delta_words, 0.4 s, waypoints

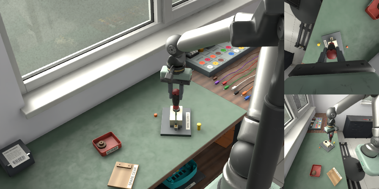R 87 829 1050, 0 100 -2, -96 0 28, 28. Base. Camera 1026, -3 61 79, 100 6 0

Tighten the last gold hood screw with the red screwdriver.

R down 3 close 9 B500501500
